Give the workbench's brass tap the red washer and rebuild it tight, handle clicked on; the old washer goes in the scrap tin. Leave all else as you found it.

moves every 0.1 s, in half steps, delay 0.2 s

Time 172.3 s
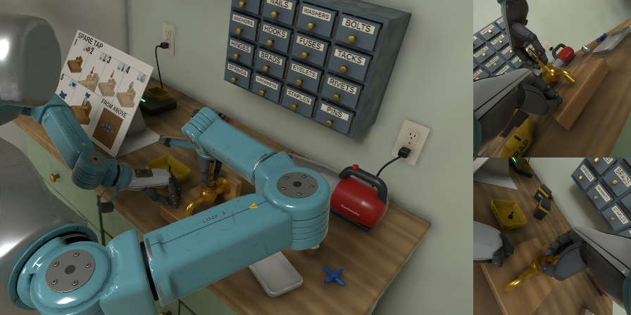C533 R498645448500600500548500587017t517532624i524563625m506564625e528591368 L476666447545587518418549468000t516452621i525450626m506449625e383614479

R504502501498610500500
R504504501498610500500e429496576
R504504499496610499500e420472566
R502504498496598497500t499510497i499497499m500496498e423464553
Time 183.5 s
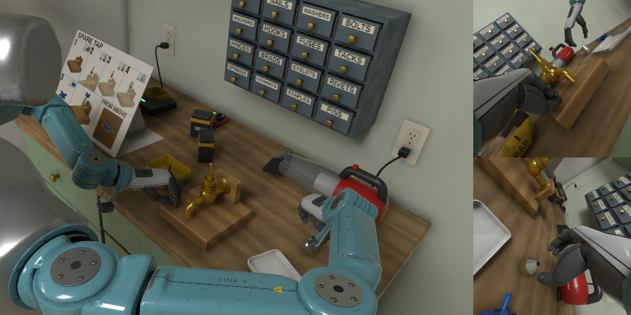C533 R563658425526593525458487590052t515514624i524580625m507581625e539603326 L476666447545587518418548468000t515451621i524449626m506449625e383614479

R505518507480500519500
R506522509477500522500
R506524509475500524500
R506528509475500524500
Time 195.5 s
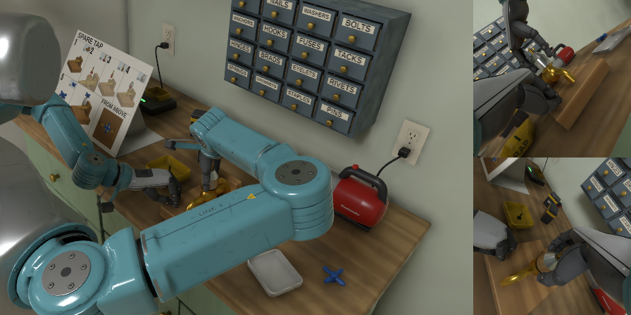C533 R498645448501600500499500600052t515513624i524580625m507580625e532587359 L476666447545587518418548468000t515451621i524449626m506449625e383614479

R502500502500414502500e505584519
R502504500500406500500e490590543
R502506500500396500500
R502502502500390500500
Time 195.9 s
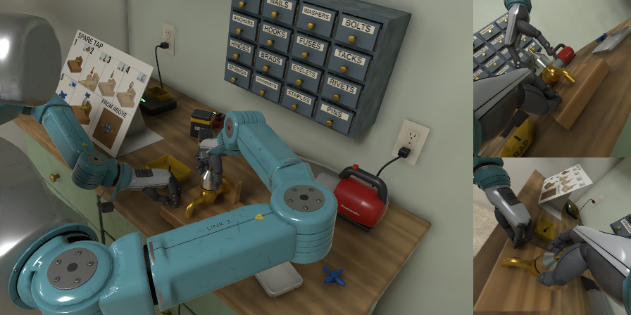C533 R498644448500600500441500581052t515513624i524580625m507580625e532602363 L476666447545587518418549468000t515451621i524449626m506449625e383614479

R500500502500388500500t500503500i500498500m500498500
R498500502500388498500i499499500m500499500
R498500502498394498500t501508499i499496500m500497499
R500500502498430498500t500503500i500497500m500497500
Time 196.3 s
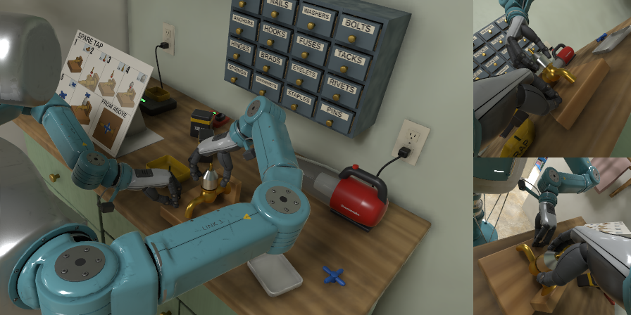C533 R499645448499600501401499514051t515514624i524580625m507580625e520606381 L476666447545587518418548468000t515451621i524449626m506449625e383614479

R500500500498472498500t500506500i500497500m500497500
Rt500512498i500494499m500494499
R502500500t501514497i499492499m500493498
Rt501514497i499493499m500493499
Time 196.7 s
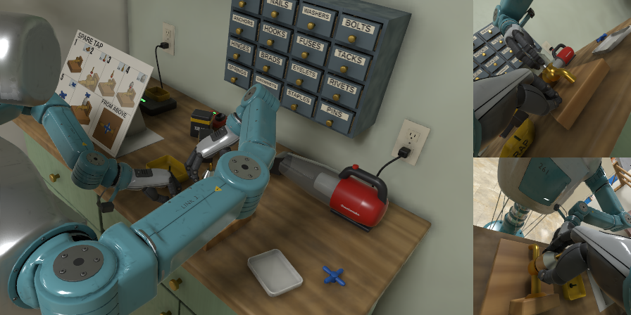C533 R498645447498600500404499473042t515520624i524576625m506577625e511604390 L476666447545587518418548468000t515451621i524449626m506449625e383614479

Rt501514497i499495499m500495499
hold
Rt501517496i500493499m499493498
hold
Rm500493499
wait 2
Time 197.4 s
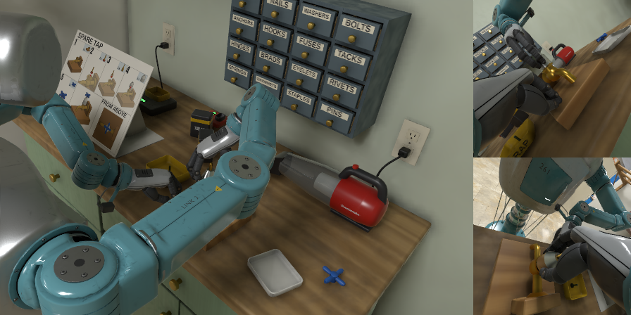C533 R499645447499600500404499473033t515523624i524570625m506571624e511604390 L476666447545587518418548468000t515451621i524449626m506449625e383614479

R499500504500544498500e547504458
R499502504498590498500
R500502500500610500500e591512397
R500502502500612500500
R500500502502610500500
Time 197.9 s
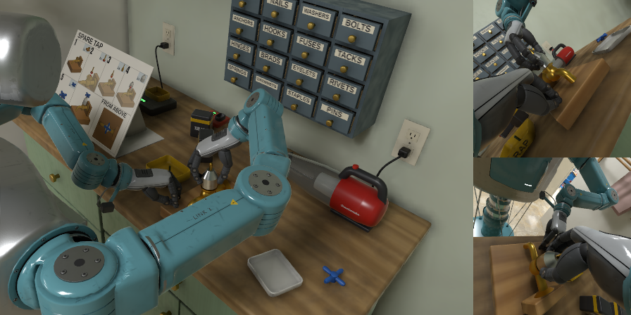C533 R499645448501600499406501533032t515524624i524571625m507571625e524606376 L476666447545587518418548468000t515451621i524449626m506449625e383614479

R500500502502608502500e540476426
R500502502502600502500
R500502502502594502500
R500502502500592500500
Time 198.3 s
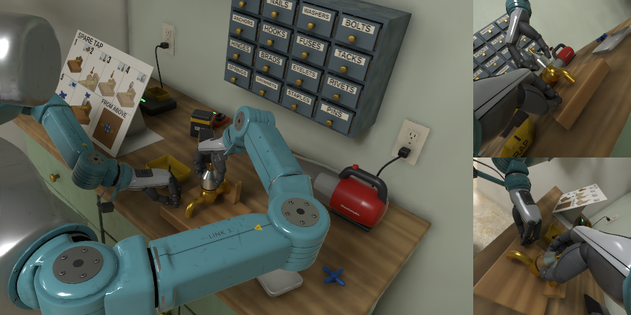C533 R498645447501600499447501585032t515524624i524571625m507571625e533602361 L476666447545587518418548468000t515451621i524449626m506449625e383614479

R502502502500594502500
R502502502500596500500
R502502502500602500500
R502502502500608500500
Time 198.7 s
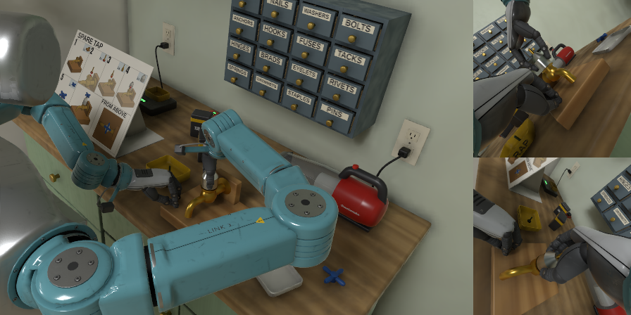C533 R498645447500600500513500599032t515524624i524571625m507572625e533595360 L476666447545587518418549468000t515451621i524449626m506449625e383614479

R502502502500610500500
R502502502500612500500
R502502502500612500500e438492580
R502502502498610500500e429470572
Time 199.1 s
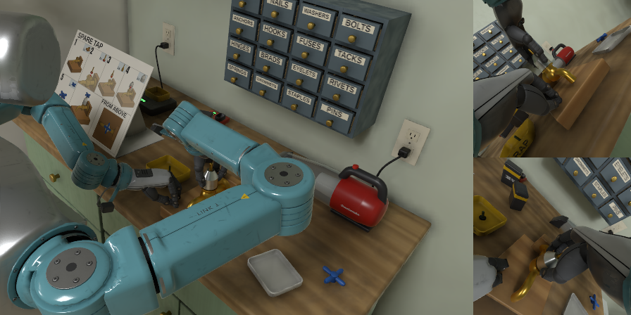C533 R498645448499600500586500552032t515524624i524571625m507572625e524593375 L476666447545587518418549468000t515451621i524449626m506449625e383614479

R502502500498610500500t503516496m499493498e416450570
R502502500498612498500e414454559
R502500500500610498500
R502500500500610500500
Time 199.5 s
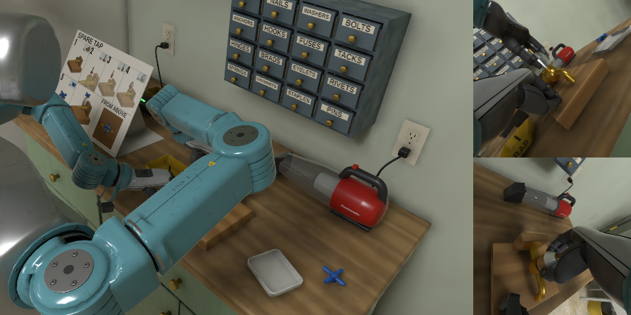C533 R498645448500600500596500473032t516524624i524571625m506571625e507585389 L476666447545587518418549469000t515451621i524449626m506449625e383614479

R502504498498610500500e431520542
R502502498498600500500t500512497i499495499m500495498e424500539
R502500500500560498500t500504500i500499500m500499500
Rt499500500i500501500m500502500
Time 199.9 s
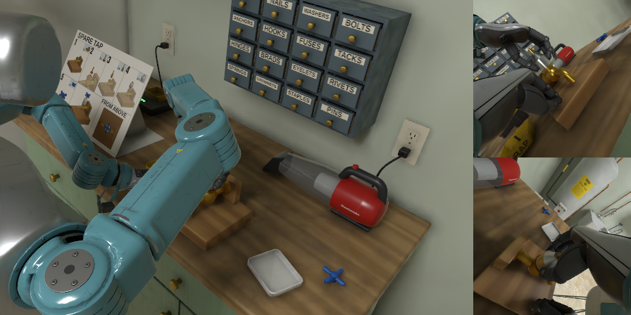C533 R498645448500600499558499418032t517523624i524571625m506570624e492588399 L476666447545587518418548469000t515451621i524449626m506449625e383614479

R502500500502502500500t500499500i500502500m500502500
Rt500499500i500503500m500503500
Rt500498500i500503500m500503500
hold
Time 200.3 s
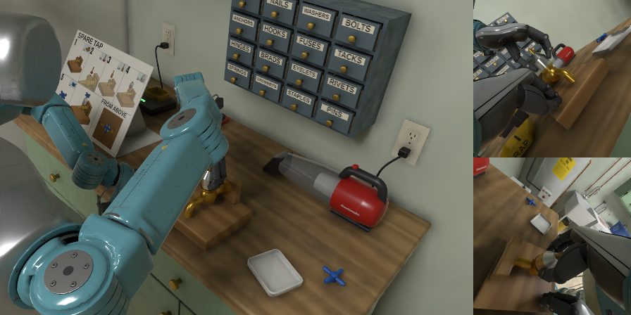C533 R498645448500600500549500413037t517521624i524573625m506572624e491589400 L476666447545587518418548468000t515451621i524449626m506449625e383614479

hold
R502502502498490500500t499497500i500502500m500502500
R502504500498450500500t499494500i500505500m500505500e529488485
R502502500500410500500m500505501e565490468
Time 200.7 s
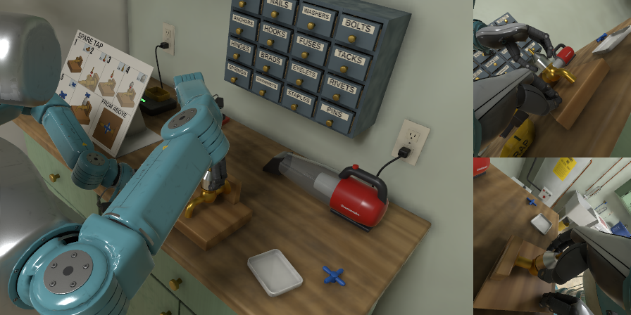C533 R498645448500600500552500415041t516519624i524575625m506575625e491589399 L476666447545587518418548468000t515451621i524449626m506449625e383614479

R502498502502392500500t499496500
R502500502502390500500i499502500e561456448
R500500502500390500500m501501500
R498500500500390502500
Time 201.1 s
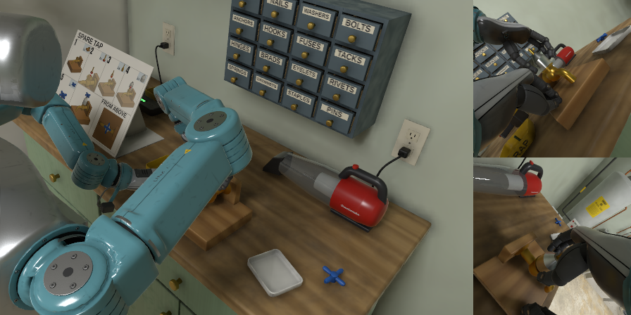C533 R499645448500600500596500471051t515514624i524580625m506579625e504583391 L476666447545588518418548468000t515451621i524449626m506449625e383614479

R500502500500390502500
R502502500500390502500
R500502500500390502500
R500502500500390502500
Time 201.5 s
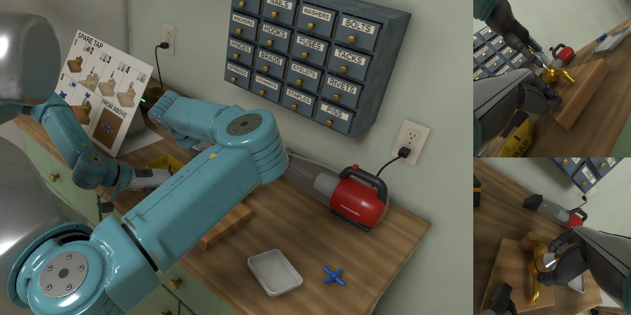C533 R498645448500600500587500550052t515513624i523580625m507580625e518579377 L476666447545587518418549469000t515451621i524449626m506449625e383614479

R500502500500390500500e555520423
R502500500500392500500
R502500502500402502500
R504502503499414504500
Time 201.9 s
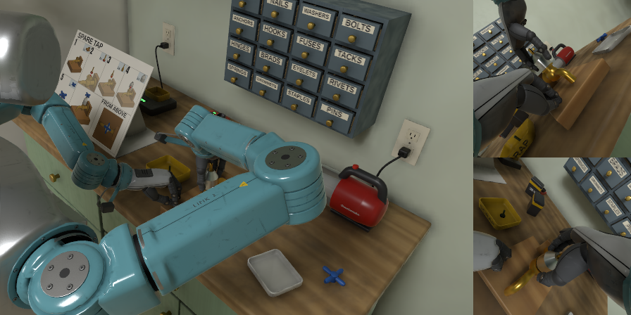C533 R498645447501600500515500599052t515513624i523580625m507580625e529584362 L476666447545587518418549468000t515451621i524449626m506449625e383614479

R504502503500418502500
R502502502500418502500
R501502504500418500500e505576517
R502502502500410500500e493592539
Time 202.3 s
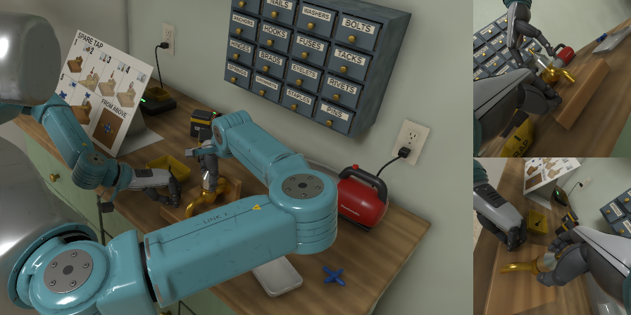C533 R498645448500600499463501593052t515513624i523580625m507580625e533592359 L476666447545587518418548468000t515451621i524449626m506449625e383614479

R502504500500398500500
R502502500500390500500
R500502502500388500500t500501500i500499500m500499500
R499502504500388500500t500502500
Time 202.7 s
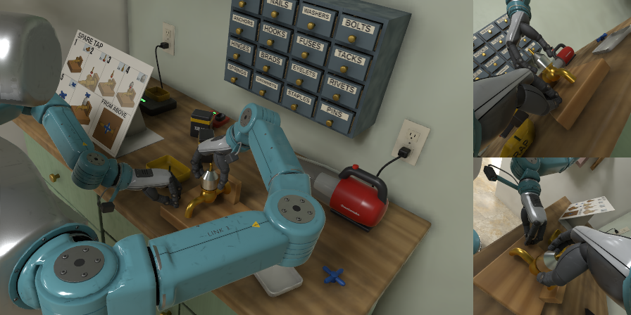C533 R499645448500600500407500536052t515513624i523580625m507580625e528606370 L476666447545587518418548468000t515451621i524449626m506449625e383614479

R500502502498388498500t500507499i500497500m500497499
R498498502498420498500t500503500m500497500
R498498500498464498500t500505500
Rt500499500i500500501m500500501
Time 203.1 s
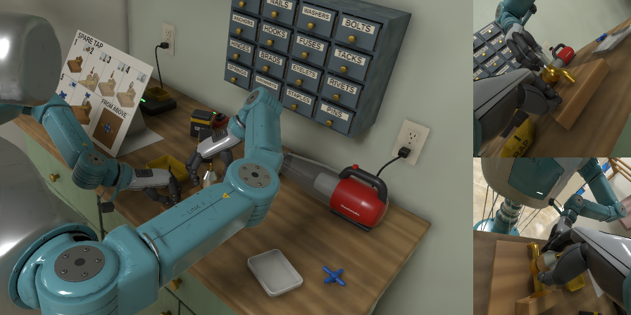C533 R498645448498600500404498472045t515518624i523578625m507577625e511604390 L476666447545587518418548469000t515451621i524449626m506449625e383614479

Rt500502500i500499500m500499500
Rt500507499i500496500m500496499
Rt501514498i500492499m499493498
Rt500498500i500498500m500497500
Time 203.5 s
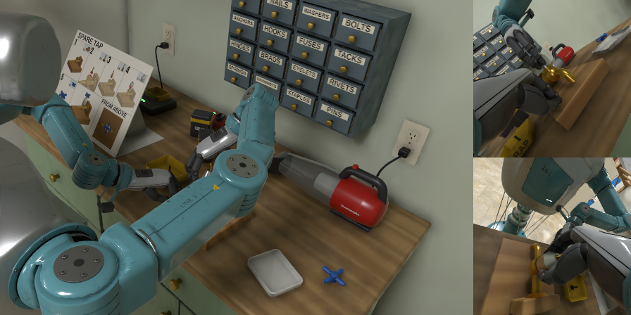C533 R498645448499600500404499470042t515520624i523577625m507576625e510604391 L476666447545587518418548468000t515451621i524449626m506449625e383614479

R500500502i500496501m500496501
Rt500499500i500501500m500501501
Rt500509499i500497499m500498499
Rt501518497i500493498m500495498
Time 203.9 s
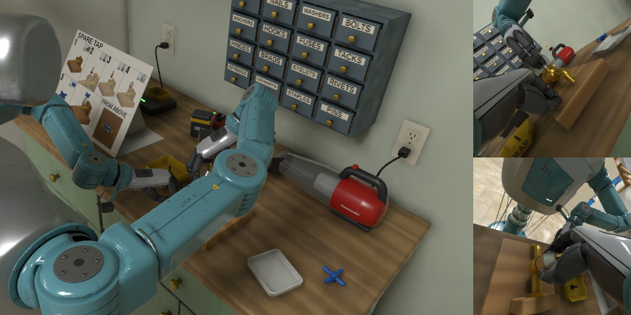C533 R498645448500600500404500471037t515520624i523572625m506572625e510604391 L476666447545587518418548468000t515451621i524449626m506449625e383614479

Rt501519496i499492498m500492497
Rm500493498
Rt502518496i499492499m499492498
hold
hold
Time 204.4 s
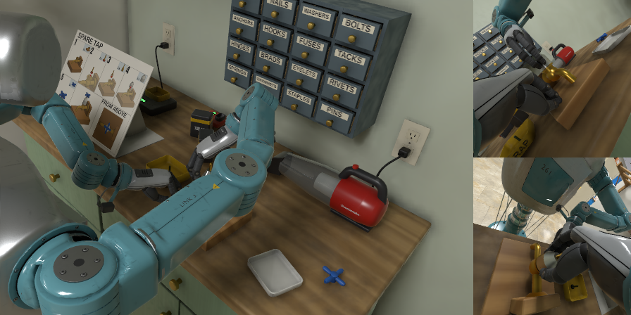C533 R498645448500600500404500471033t515523624i524571625m506571624e510604391 L476666447545587518418548468000t515451621i524449626m506449625e383614479

Rm500493498
hold
R500502502500502500500
R500502502500534500500e540502469
R500502502500578498500
R502502500500604500500
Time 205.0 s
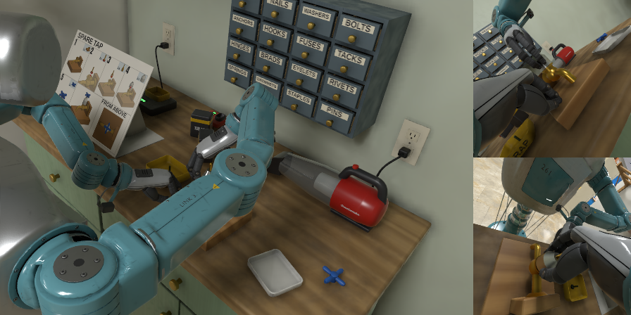C533 R498645448500600500402500480032t516523624i524570625m506570625e513604388 L476666447545587518418549469000t515451621i524449626m506449625e383614479

R502502500500612502500
R500502500500610502500e563494404
R500502500502606500500
R500502502502602500500
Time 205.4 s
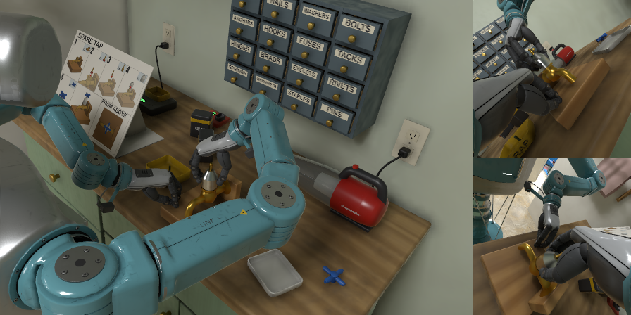C533 R498645448501600499411501546032t516523624i524570625m506570625e529605368 L476666447545587518418548469000t515451621i524449626m506449625e383614479

R502502502502596500500
R502502502500592500500
R500502502500590500500
R500502502500590500500
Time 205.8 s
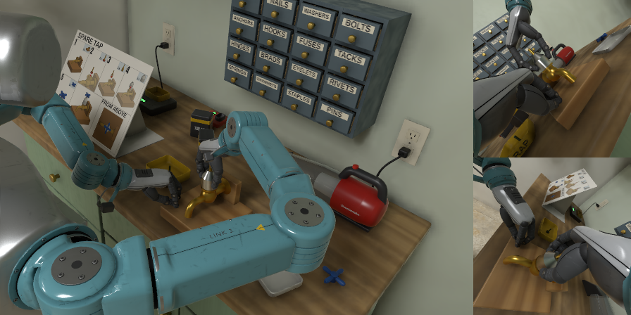C533 R498645448500600499464501593032t515523624i524570625m506570625e534598359 L476666447545587518418548468000t515451621i524449626m506449625e383614479

R502502502500596500500
R502502502500606500500
R502502502500612500500
R502502502500614500500
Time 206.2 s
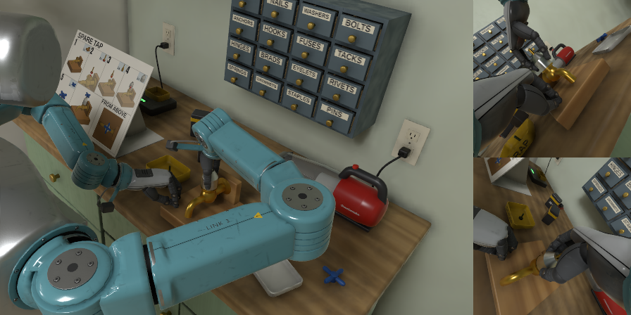C533 R498645448500600499541501591032t515523624i524570625m506571625e530594365 L476666447545587518418548468000t515451621i524449626m506449625e383614479

R502502502498614498500e440490582
R502502502498614498500e427484584
R500504500498614500500e418466576
R500504500498614500500e412452565
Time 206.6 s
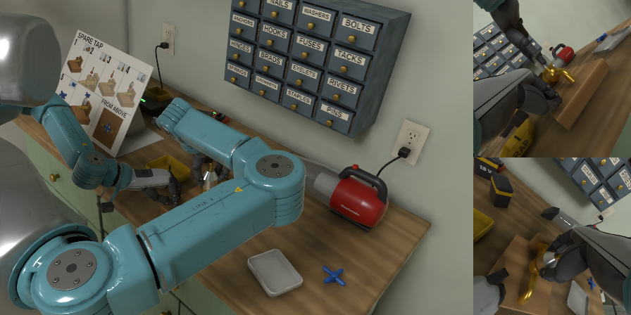C533 R498645448499600500591501542032t515523624i524570625m506571625e518591381 L476666447545587518418548468000t515451621i524449626m506449625e383614479

R502502500498614500500e409464560 Le500504500
R502500502498614500500e427516553
R502502500498614500500e434534547
R503504496496612499500t507517496i498492498e423518542
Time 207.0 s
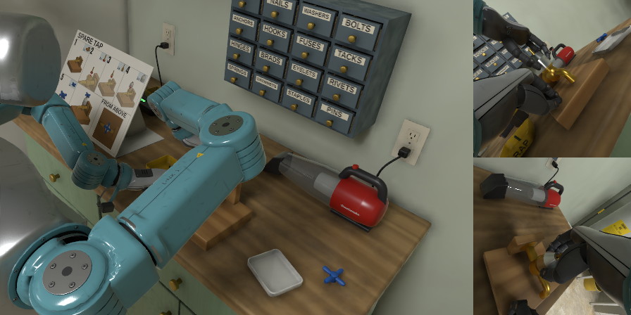C533 R498645448500600500588501452032t511524624i524570625m506571625e502587394 L476666447545587518418548469000t515451621i524449626m506449625e383614479

R500502500498588498500e427502533
R503500505502546498500t512517496m500496499
hold
Rt515515496i498490497
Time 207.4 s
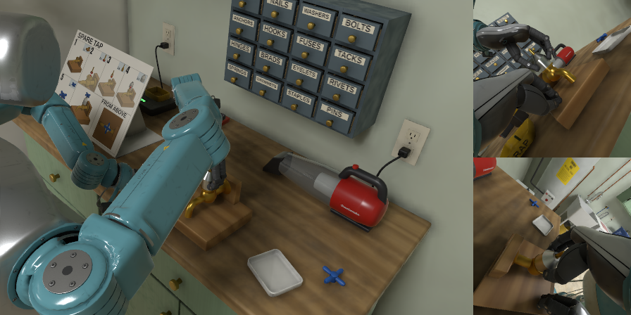C533 R497645447500600499546499411029t508526623i524571625m506568624e489589400 L476666447545587518418549469000t515451621i524449626m506449625e383614479

hold
Rt509508499i499494499m500498500
Rt500501500i500499500m500499500
Rt499499500i500501500m500501500
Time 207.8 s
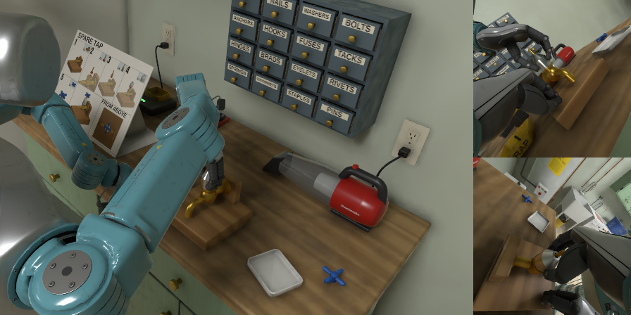C533 R497645447500600500544500410029t509526623i524571625m506568624e489589400 L476666447545587518418549469000t515451621i524449626m506449625e383614479

R507500503t500499500i500501500m500502500
Rt501498500i500502500m500502500
R506500503500500500500t501498500i500503500m500502500
Rt505494501i500505500m500506500
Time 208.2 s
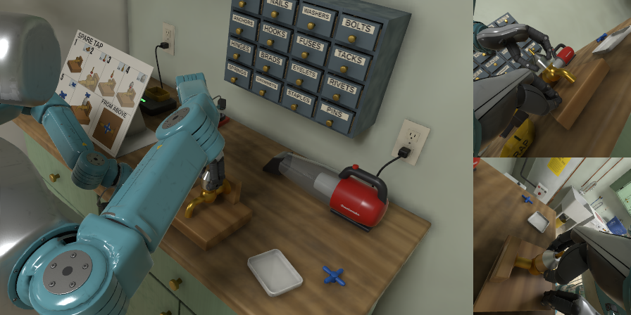C533 R498645448500600500544500410034t506523623i524573625m506571625e489589400 L476666447545587518418548469000t515451621i524449626m506449625e383614479

Rt508493501m500507500
Rt508494501i500502500m500505500
Rt505498500
Rt502500500
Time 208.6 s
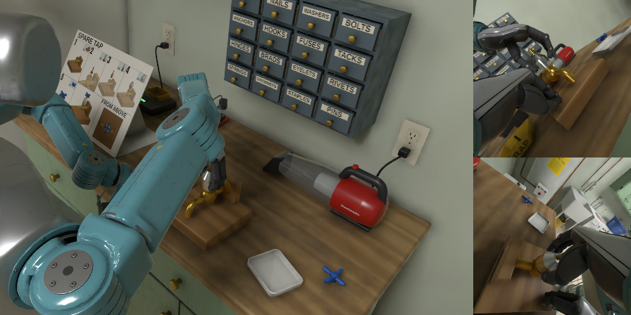C533 R498645448500600500544500410046t513516624i524577625m506577625e489589400 L476666447545587518418548468000t515451621i524449626m506449625e383614479

hold
hold
R500464500500472500500
R500426500500444500500e526438472
R505406497500432500500e534430462
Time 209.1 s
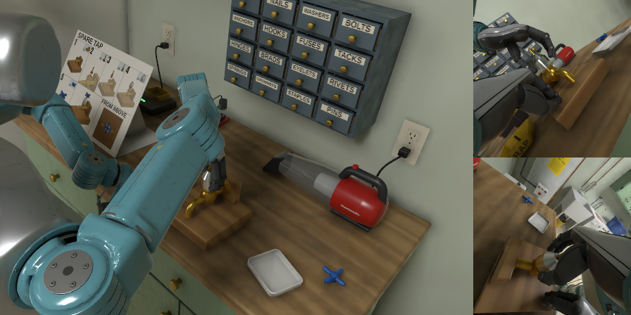C533 R498645448500600500546500411046t515516624i524577625m506578625e490586399 L476666447545587518418548468000t515451621i524449626m506449625e383614479

R516414493500434498500t500497500i500503500m500503500e541438455
R545442476503450494500t500496500i500504500m500504500e556440439
R574478455503468493500e567446427
R588514443506480491500e573468426
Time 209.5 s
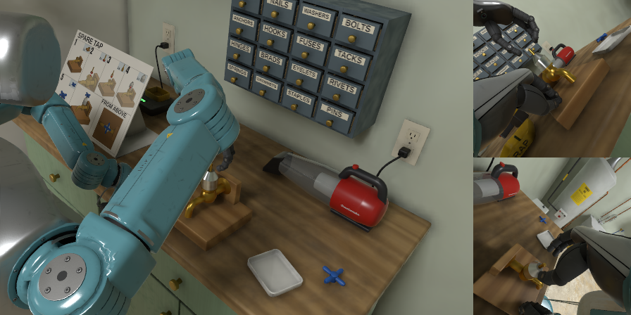C533 R503625445502600501583499445050t515514624i524579625m506580625e499572389 L476666447545587518418549469000t515451621i524449626m506449625e383614479

R586540445506482491500e572490430
R583552448504484491500
R583554448504484489500
R583556447504484489500
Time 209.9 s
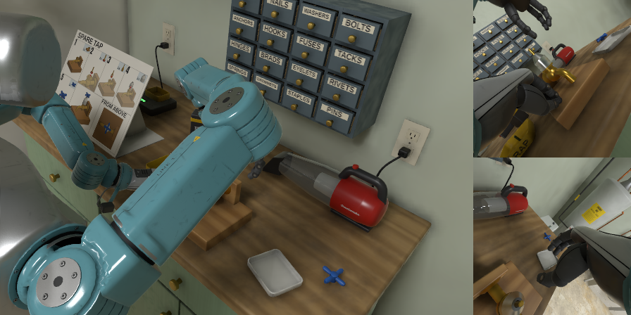C533 R521632434508599506590495457054t515513624i524581625m506581625e514569374 L476666447545587518418548469000t515451621i524449626m506449625e383614479

R581556448504484489500
R581556448504484489500
R581556448504484489500e552540430
R581556448504484489500e558566421
